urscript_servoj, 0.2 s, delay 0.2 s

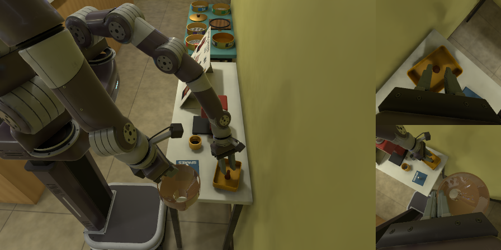R joints 26 -7 46 119 69 25 54, 359 -238 350, 36 27 -90, 58 -81 -1, 6. L joints -20 78 29 41 52 21 91, 547 -51 67, 19 -36 -91, -88 -47 0, 32. Torso joints 856. Base. Camera 428 -558 862, -4 68 -73, 100 4 -3
servoj([0.4614, -0.1179, 0.7949, 2.0760, 1.2027, 0.4399, 0.9386]) # right
rq_move(238) # right
servoj([-0.3427, 1.3602, 0.5084, 0.7166, 0.9042, 0.3620, 1.5834]) # left
rq_move(169) # left
set_torso([0.856])
set_base([0.000, 0.000, 0.0000])

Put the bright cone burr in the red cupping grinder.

servoj([0.4609, -0.1198, 0.7952, 2.0767, 1.2036, 0.4388, 0.9382]) # right
rq_move(255) # right
servoj([-0.3372, 1.0687, 0.8052, 0.8011, 1.0029, 0.4273, 1.2028]) # left
